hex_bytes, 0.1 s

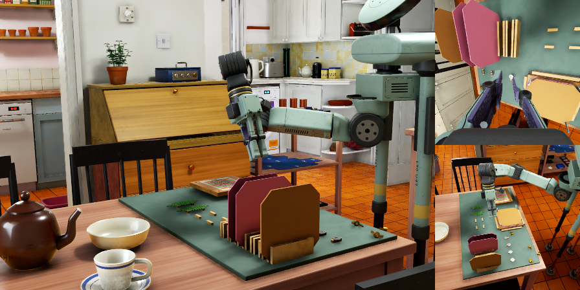R 95 246 1348, 22 91 -35, -48 42 78, 20. Base. Camera 1199, 0 16 99, 100 2 0

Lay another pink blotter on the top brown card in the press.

8B66F484670C809807D5B800800800
